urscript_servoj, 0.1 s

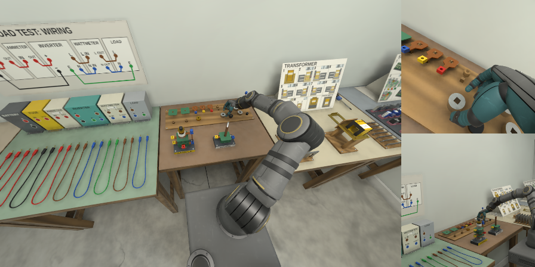R joints -122 -50 -131 84 -1 31 -21, 593 -113 41, 0 39 -92, 100 -1 0, 27, tips 13 12 105, 13 67 105, 5 37 63. Torso joints 476. Base. Head -10 52. Camera 13 145 613, 61 -11 -79, -17 -99 0
servoj([-2.1343, -0.8739, -2.2894, 1.4654, -0.0230, 0.5430, -0.3588])
rq_move(168)
set_thumb([0.013, 0.012, 0.105])
set_index([0.013, 0.067, 0.105])
set_middle([0.005, 0.037, 0.063])
set_torso([0.476])
set_base([0.000, 0.000, 0.0000])
set_head([-0.1733, 0.9087])

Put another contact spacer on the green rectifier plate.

servoj([-2.1740, -0.9226, -2.3118, 1.4523, -0.0416, 0.5000, -0.3551])
rq_move(169)
set_base([0.000, 0.000, -0.0001])
